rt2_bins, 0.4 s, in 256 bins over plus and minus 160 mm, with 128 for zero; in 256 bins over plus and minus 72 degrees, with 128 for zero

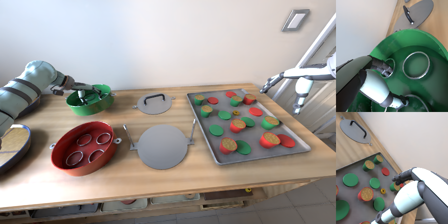R 500 -285 214, -1 0 -100, 95 31 -1, 81, tips 13 -10 103, 18 89 104, 3 90 105. L 666 431 57, 0 0 -100, -77 64 0, 56, tips 13 -6 105, 18 -75 106, 4 -75 105. Base. Head 4 29. Camera 216 8 419, 73 6 -69, 7 -100 -2

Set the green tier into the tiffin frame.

0 128 128 128 128 128 128 0 128 128 128 128 128 128 128 128 128 126 123 205 128 128 129 123 128 128 128 128 128 128 128 128 128 128 128 128 128 128
